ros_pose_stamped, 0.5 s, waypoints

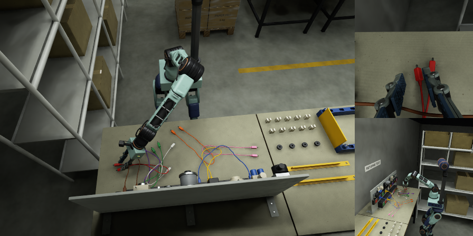R 579 -336 74, 22 -60 -77, -94 -34 0, 34. Base. Camera 993 -42 1164, -53 2 -85, 9 100 -3
pose: {position: {x: 0.5788, y: -0.3365, z: 0.0744}, orientation: {x: 0.768, y: -0.543, z: 0.279, w: 0.194}}
gripper: {position: 0.0337}
base: {forward: 0.0000, left: 0.0000, turn_left: 0.000}

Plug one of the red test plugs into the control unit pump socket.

pose: {position: {x: 0.5831, y: -0.3518, z: 0.0411}, orientation: {x: 0.759, y: -0.556, z: 0.275, w: 0.199}}
gripper: {position: 0.0279}
base: {forward: 0.0000, left: 0.0001, turn_left: 0.000}
